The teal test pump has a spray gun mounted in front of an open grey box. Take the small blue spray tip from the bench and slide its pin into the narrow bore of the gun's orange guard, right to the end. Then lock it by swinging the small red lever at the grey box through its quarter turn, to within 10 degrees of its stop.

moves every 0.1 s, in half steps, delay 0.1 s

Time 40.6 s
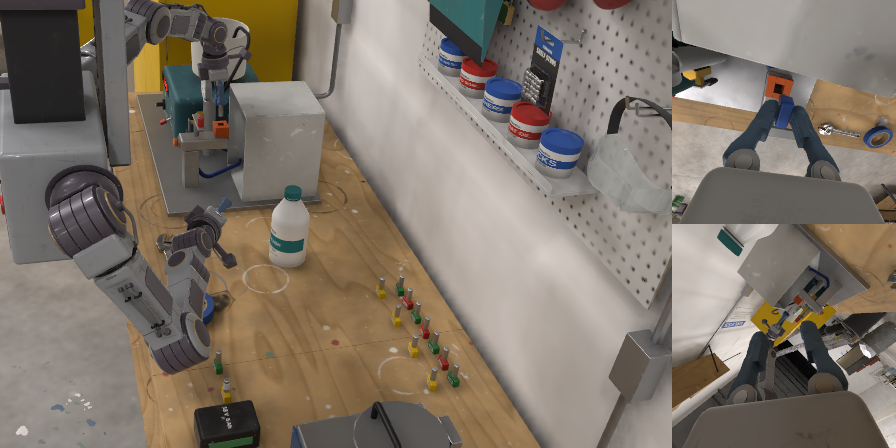C534 R462736603519517597445584496036e457728489 L451727713514599503529499404012e416655655

hold
hold
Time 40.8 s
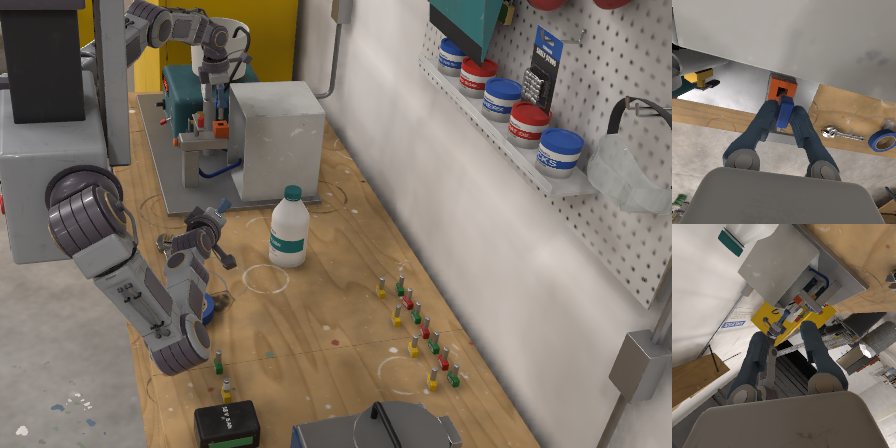C534 R462736603519517597445584496036e457728488 L451728713514599504529500404012e416656655

hold
hold
L500502500
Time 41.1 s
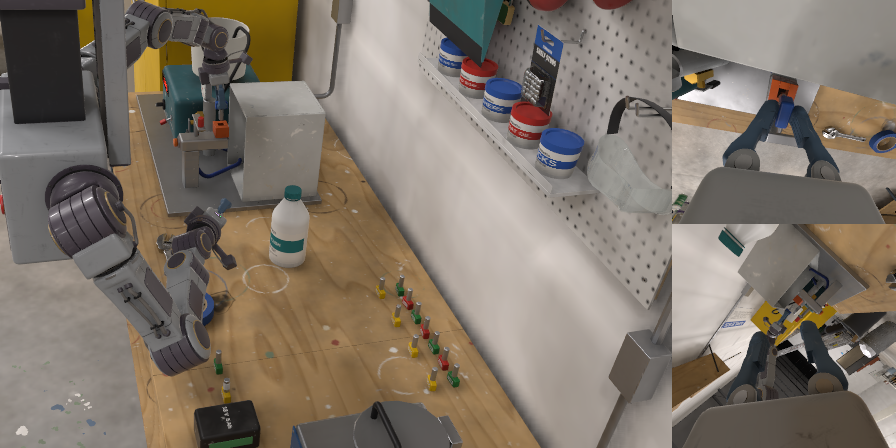C534 R462736603519517597445584496036e457728488 L451728713514599504529500404012e416656655

L500506500
L501510502501500502500
L501514502
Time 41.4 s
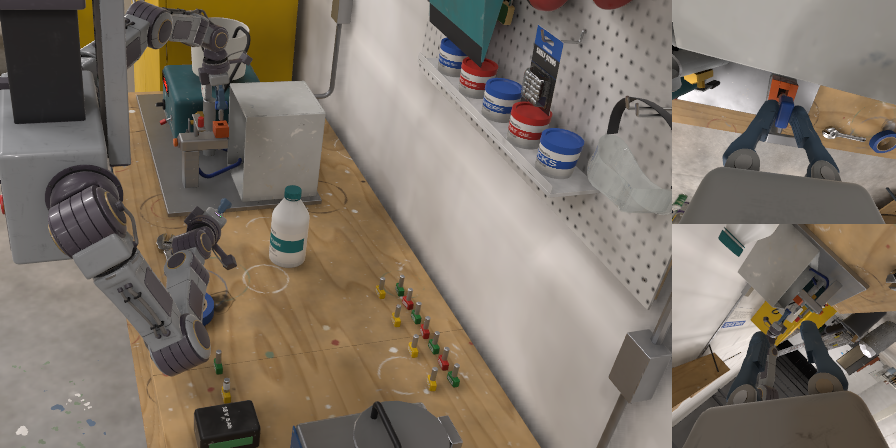C534 R462736603519517597445584496036e457728488 L451729713514599504529500404012e416656655

L501514502
L500516500
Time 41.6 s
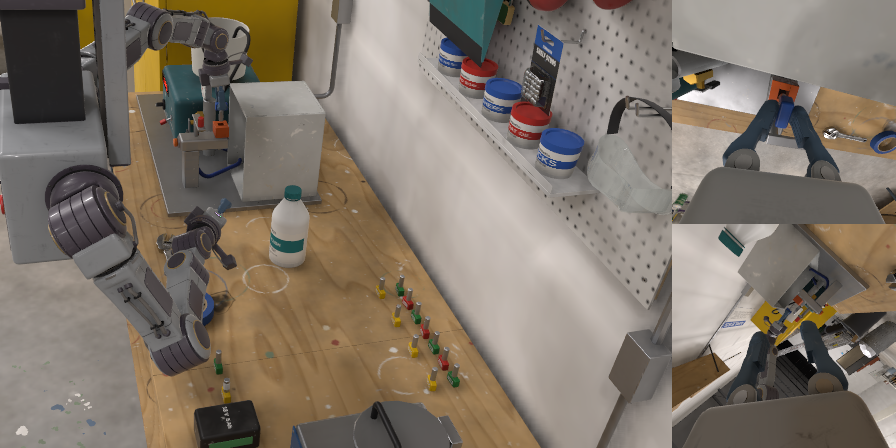C534 R462736603519517597445584496036e457728488 L451730713513599504529500404012e416658656

L500514500
L500514500
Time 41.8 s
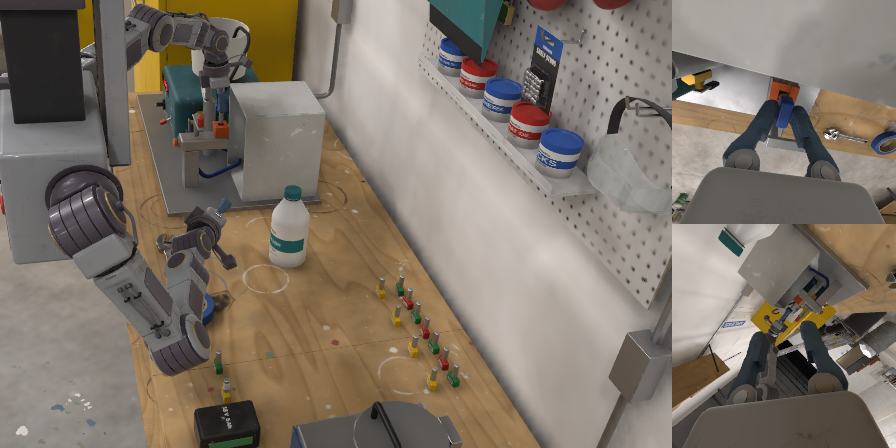C534 R462736603519517597445584496036e457728488 L451731713513599504529500404012e416658656

L500514500
L500514500
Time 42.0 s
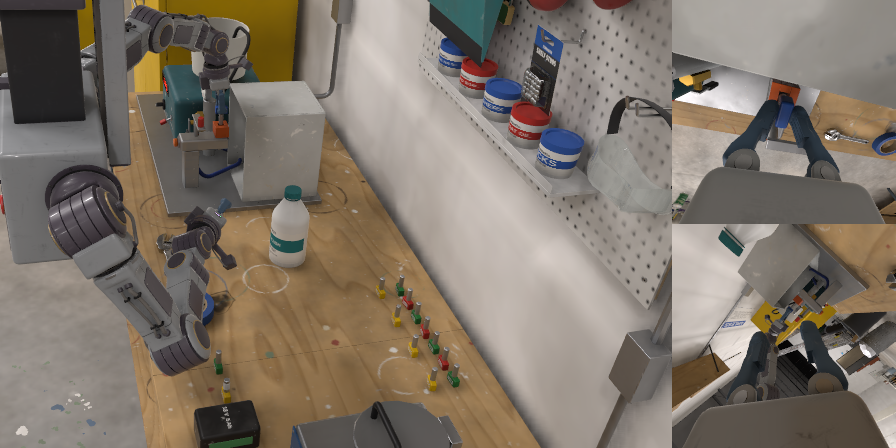C534 R462736603519517597445584496036e457728488 L451732713513599504529500404012e417659656

L501516502
L501516502
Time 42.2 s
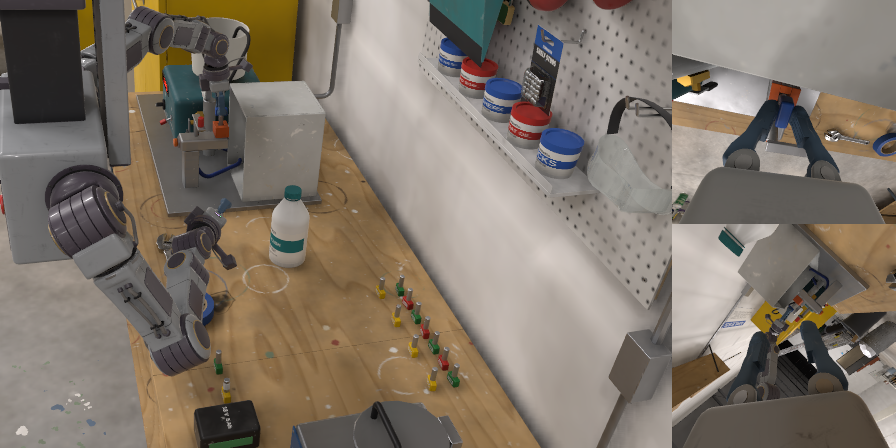C534 R462736603519517597445584496036e457728488 L451734713513599504529500404012e417660656

L500516500
L500514500
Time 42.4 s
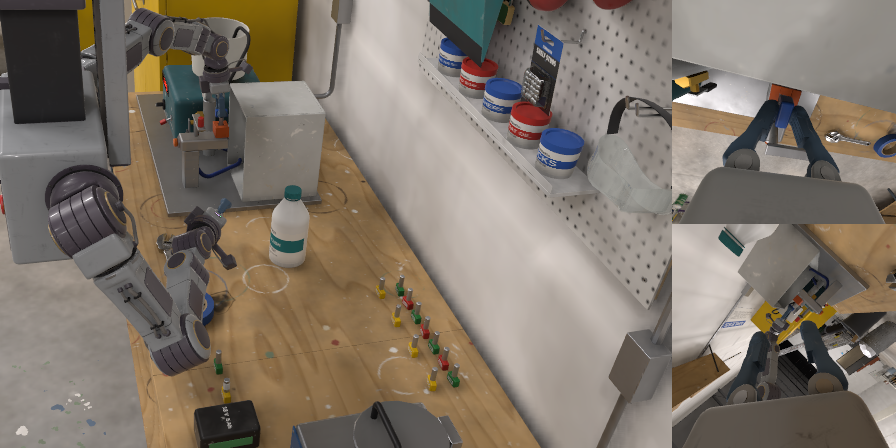C534 R462736603519517597445584496036e457728488 L451735714513599504529500404012e417661656

L500514500
L500516500
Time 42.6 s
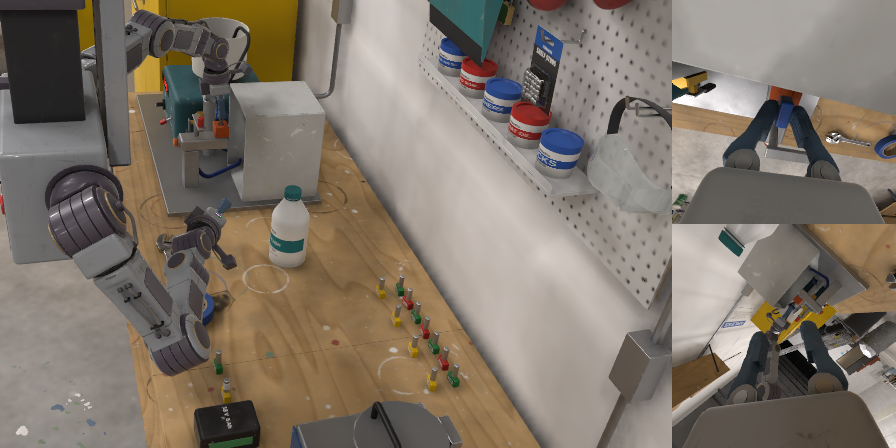C534 R462736603519517597445584496036e457728488 L451736714513599504529500404012e417662656

L500516500
L500514500
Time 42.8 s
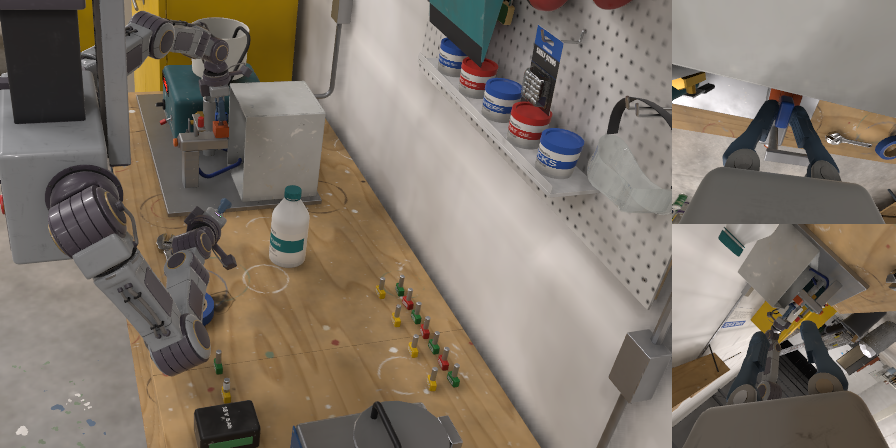C534 R462736603519517597445584496036e457728488 L451738714513599504529500404012e417663656

L500514500
L500512500
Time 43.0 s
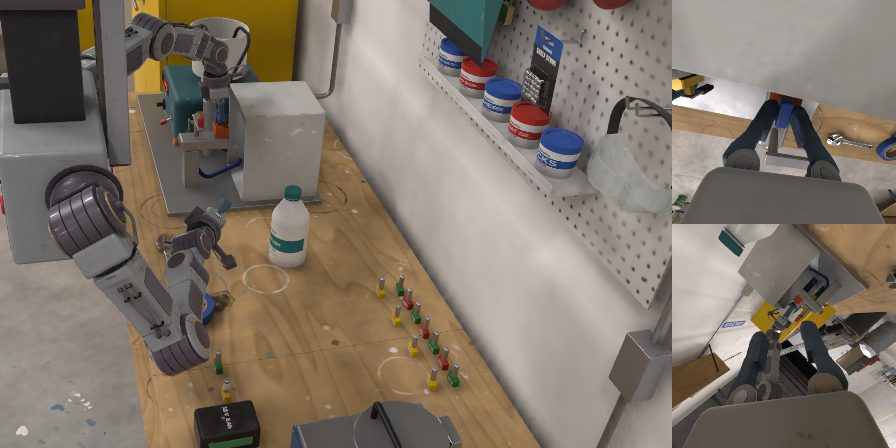C534 R462736603519517597445584496036e457728488 L451739714513599504529500404012e417664657

L500510500
L500510500
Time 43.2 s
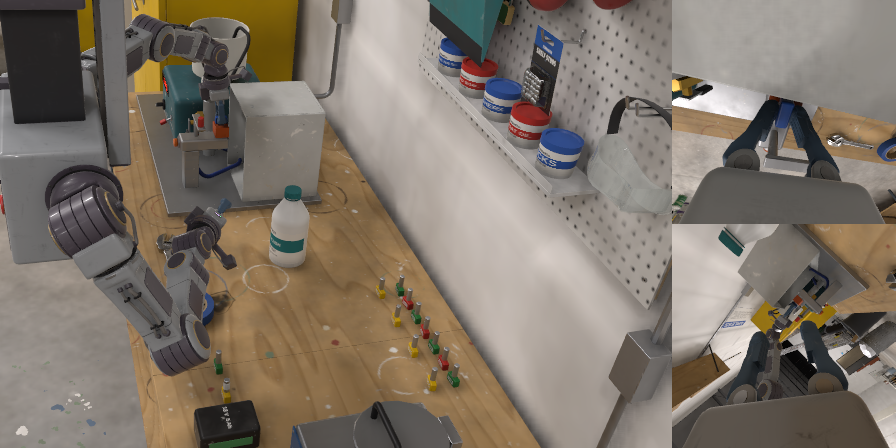C534 R462736603519517597445584496036e457728488 L451739714513599504529500404012e417664657

L500500500
hold
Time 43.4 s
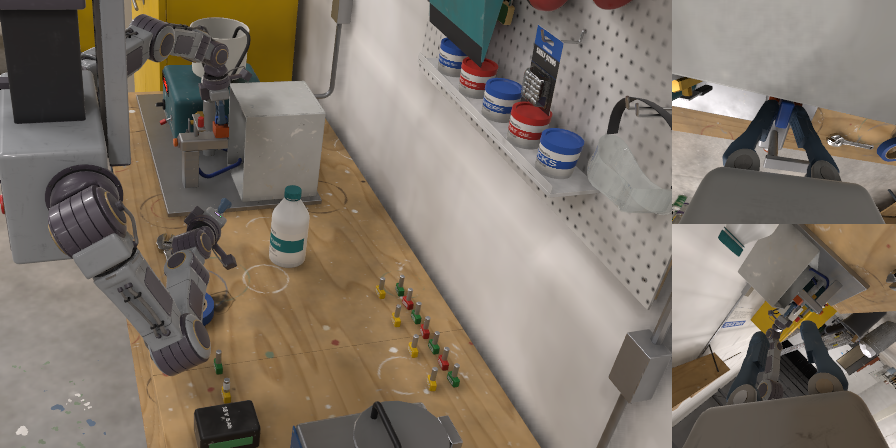C534 R462736603519517597445584496036e457728488 L451739714513599504529500404012e417664657

hold
hold
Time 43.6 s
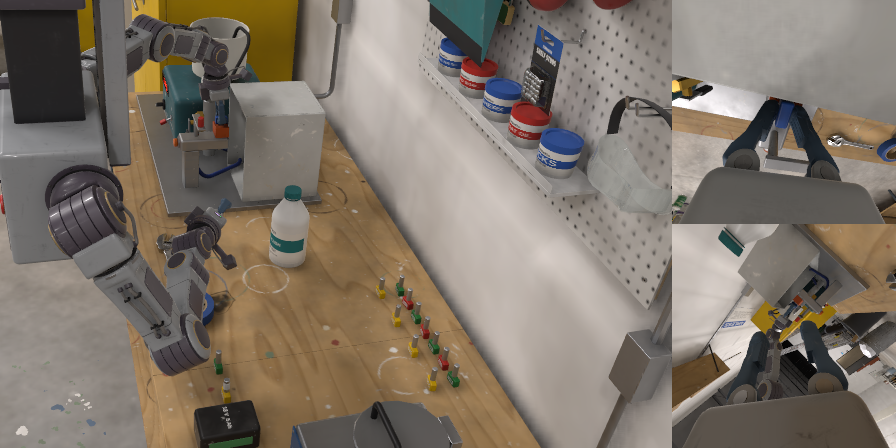C534 R462736603519517597445584496036e457728488 L451739714513599504529500404012e417664657

hold
hold
L500500500500500500511
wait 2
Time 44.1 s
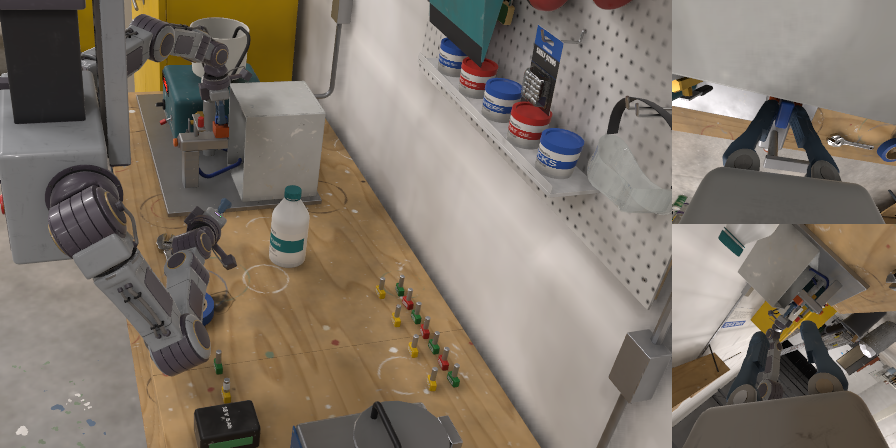C534 R462736603519517597445584496036e457728488 L451739714513599504529500404013e417664657

hold
L500498500500500500507
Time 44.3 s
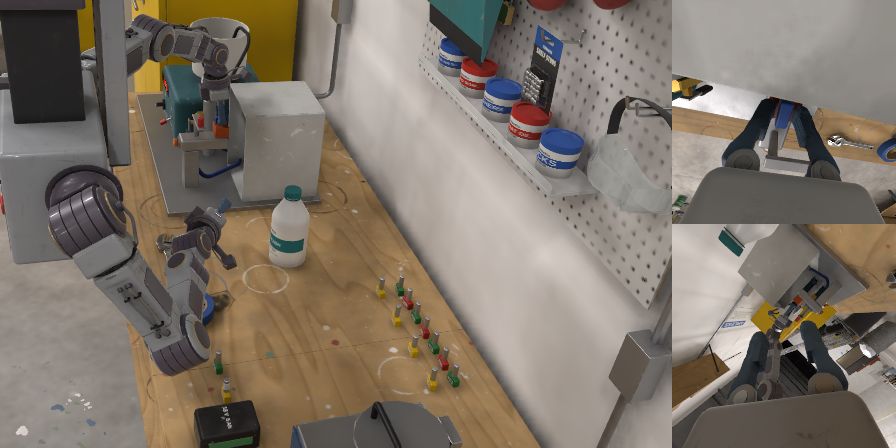C534 R462736603519517597445584496036e457728488 L451739714513599504529500404023e417664657

L499490498
L497478499
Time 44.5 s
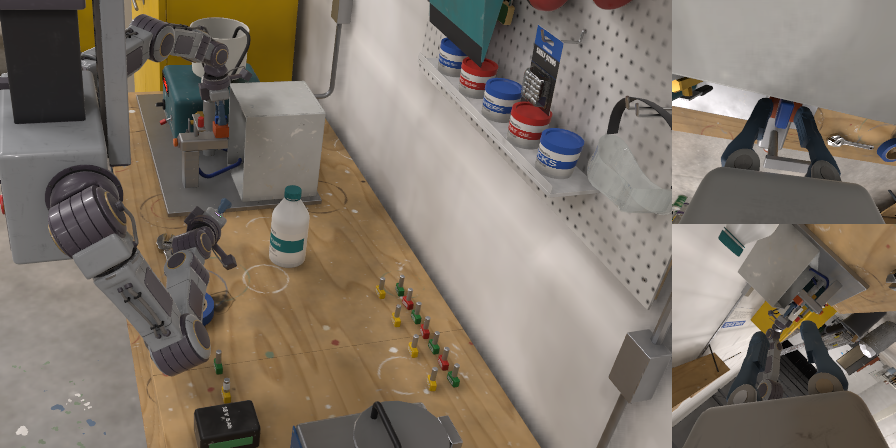C534 R462736603519517597445584496036e457728488 L451739714513599504529500404030e417663657

L494456494
L485434488499502498500
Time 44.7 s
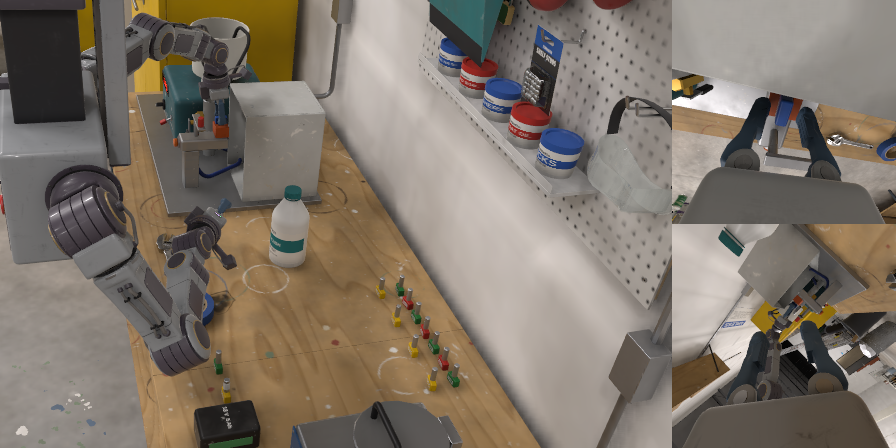C534 R462736603519517597445584496036e457728488 L451737713513599504529500404030e417661656

L473422478496510489500
L464422468492520477500
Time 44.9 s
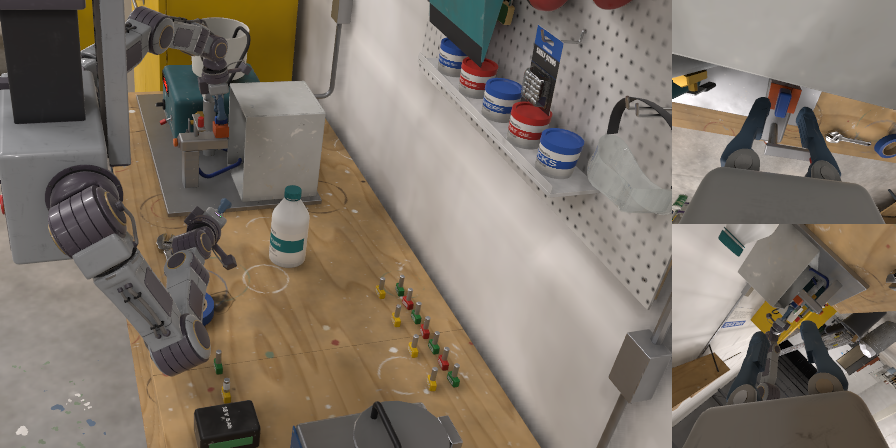C534 R462736603519517597445584496036e457728488 L450732712514599504529500404030e415654655

L456434458490532465500
L455448454491540456500
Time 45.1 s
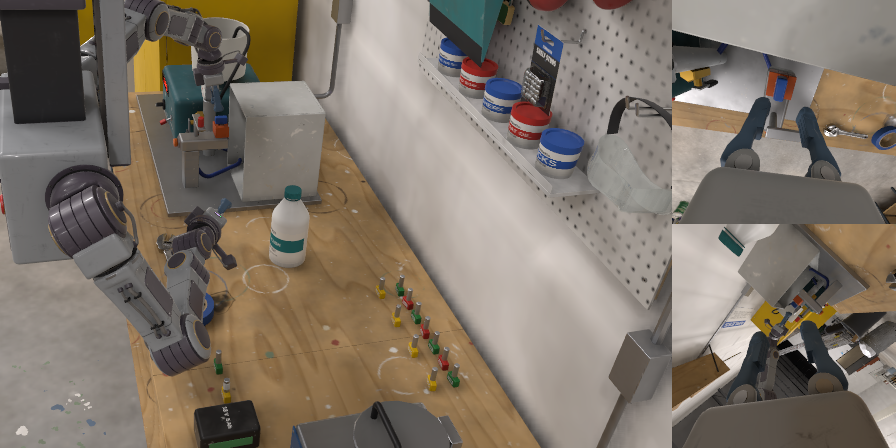C534 R462736603519517597445584496036e457728488 L447725710521598502523497403030e410646654

L458466451491542450500
L463480454494544447500
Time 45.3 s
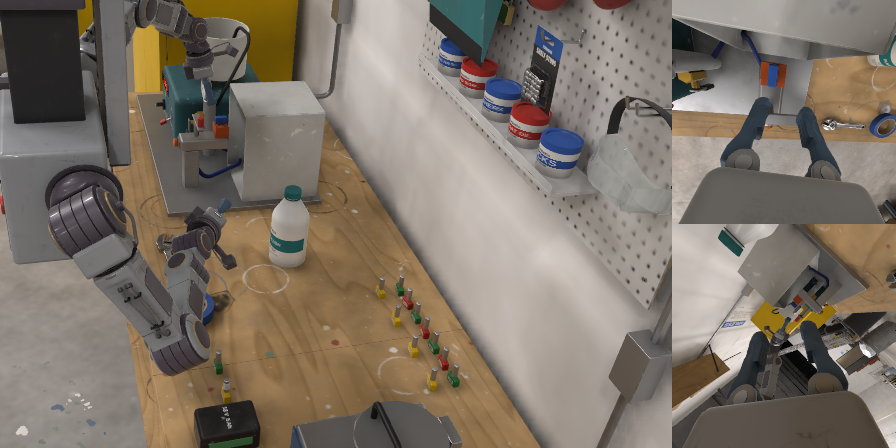C534 R462736603519517597445584496036e457728488 L443721706532595497511493401030e403642654

L468494456496542444500
L475506458499542443500e422536525
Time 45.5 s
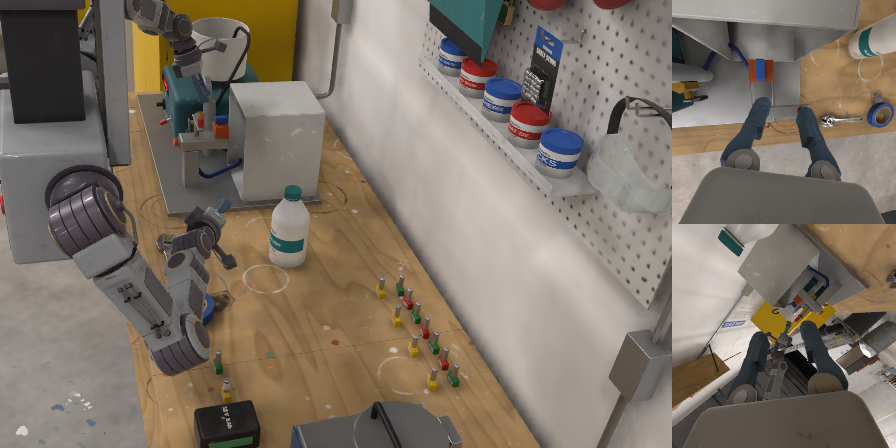C534 R462736603519517597445584496036e457728488 L440719703545589491498491400030e396642656

L483520462501540441500
L492532465503536442500
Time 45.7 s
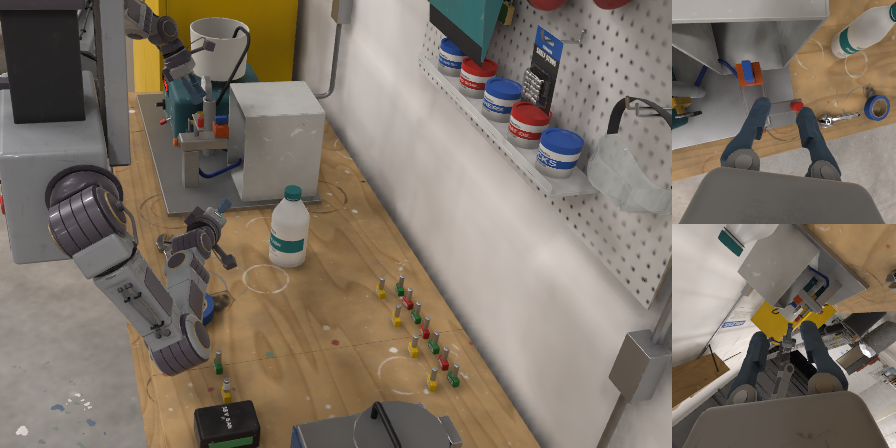C534 R462736603519517597445584496036e457728488 L438720700557581485485492401030e390646658

L504548469503528454500
L514558474503516472500
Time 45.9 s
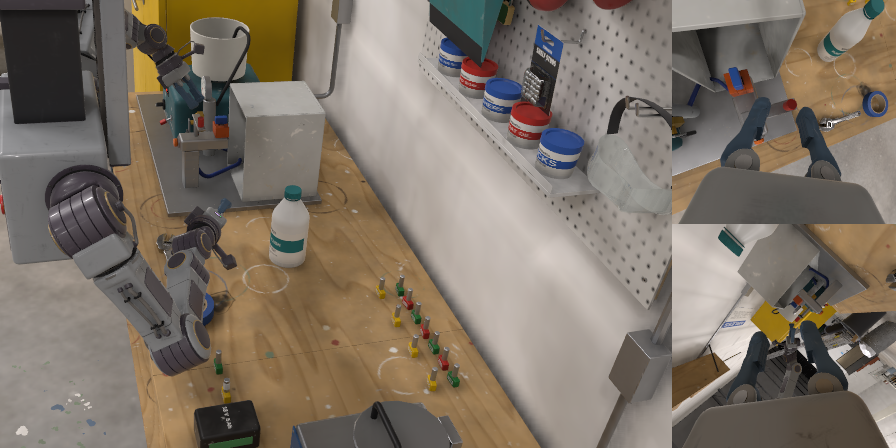C534 R462736603519517597445584496036e457728488 L437723697567571479474496403030e385652660

L519554481501508485500
L517540488
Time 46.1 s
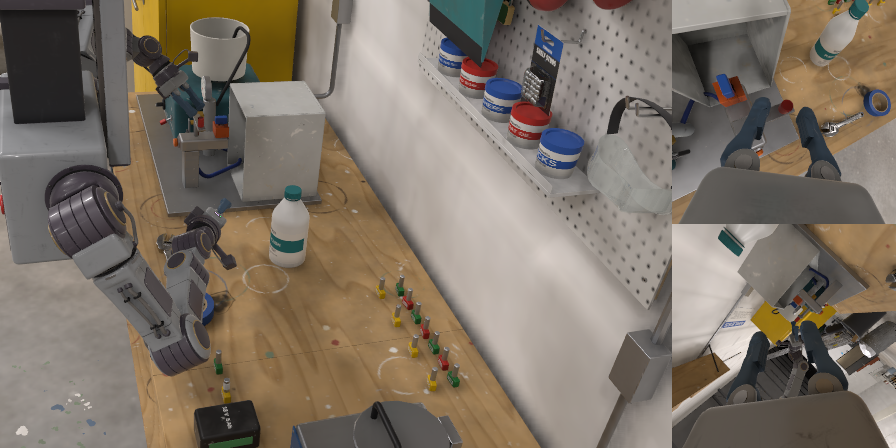C534 R462736603519517597445584496036e457728488 L439728695571566477470499405030e385657661

L511524494
hold
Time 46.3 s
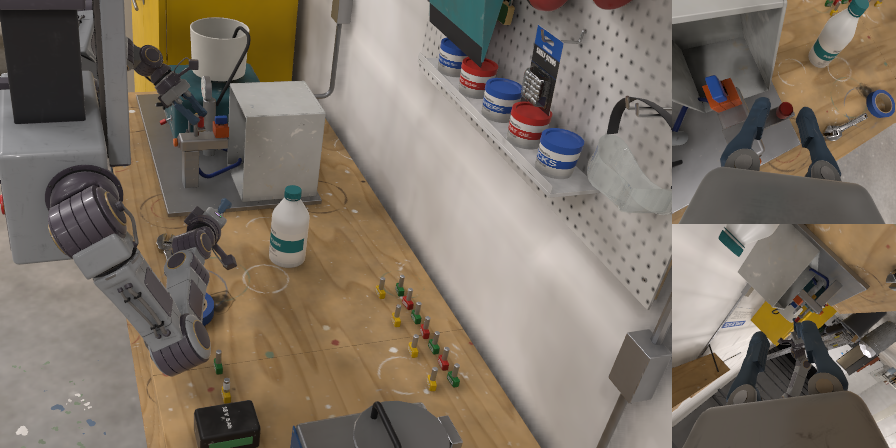C534 R462736603519517597445584496036e457728488 L440731694572565476469500405030e385659662

hold
hold
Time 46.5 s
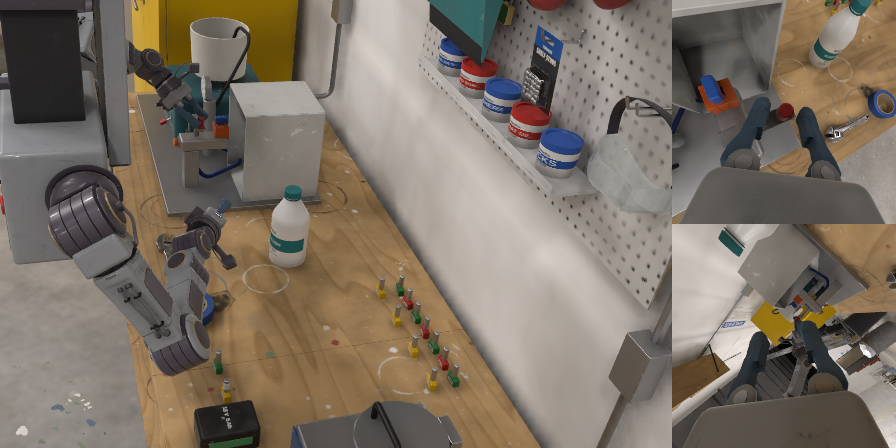C534 R462736603519517597445584496036e457728488 L440732694573565476469500405030e385659662

hold
L504500499500500500492
L506500498500500500482
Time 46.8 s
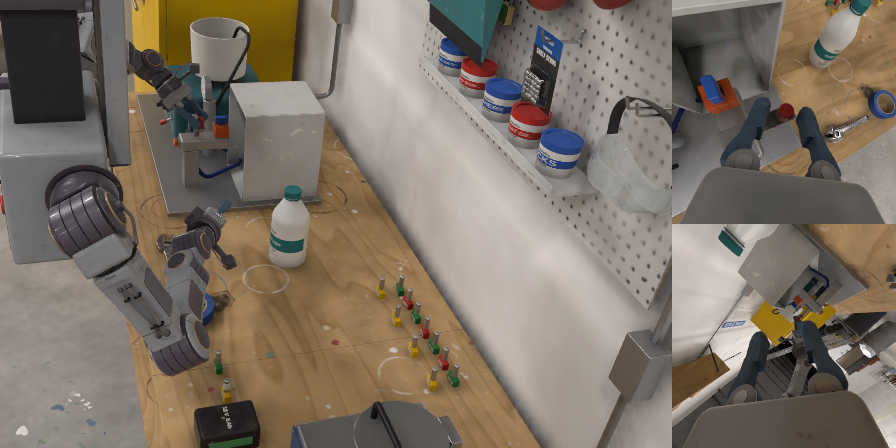C534 R462736603519517597445584496036e457728488 L441732694573565476469500405030e385659662

L506500498
hold
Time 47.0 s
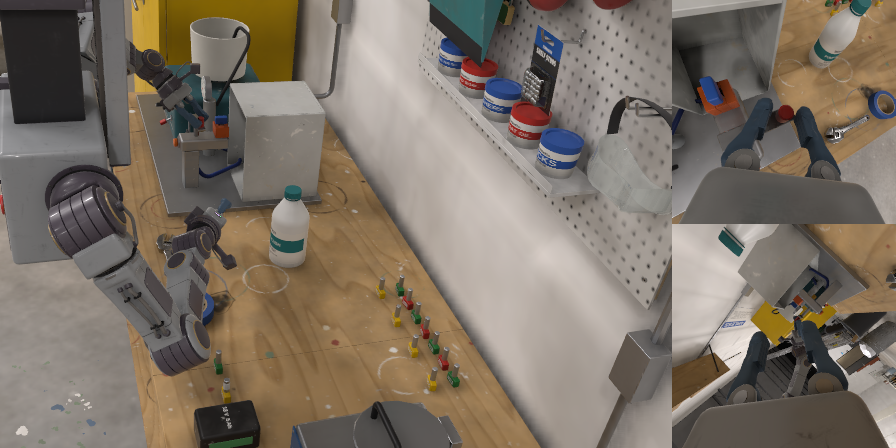C534 R462736603519517597445584496036e457728488 L441732693573565476469500405017e385659662

hold
L503500501500500500495
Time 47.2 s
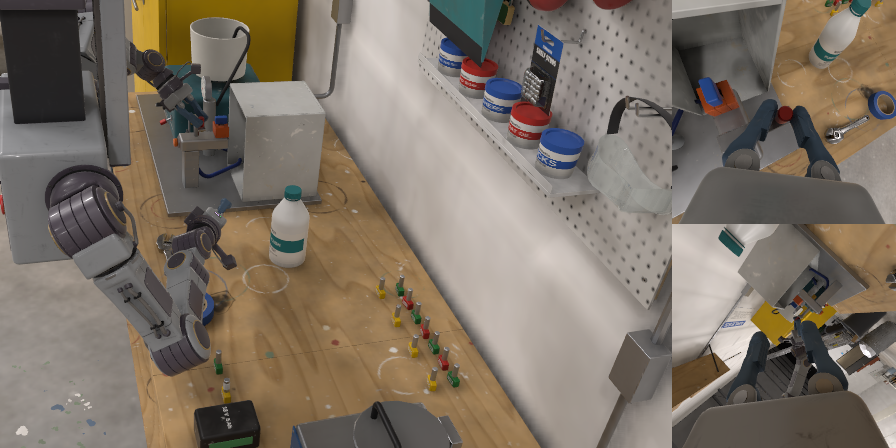C534 R462736603519517597445584496036e457728488 L441732693573565476469500405015e385659662

L505500502500498500500
L513500506500494500500
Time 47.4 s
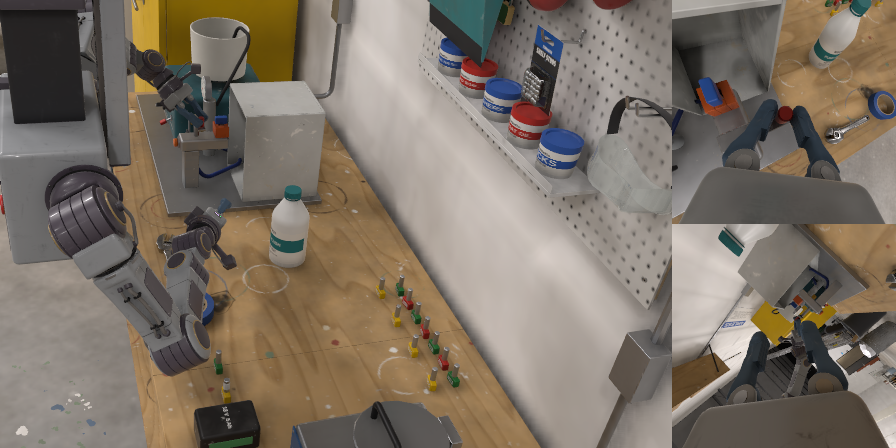C534 R462736603519517597445584496036e457728488 L441732693573565476469500405015e385659662

L526500514500486500500
L538500525500478500500
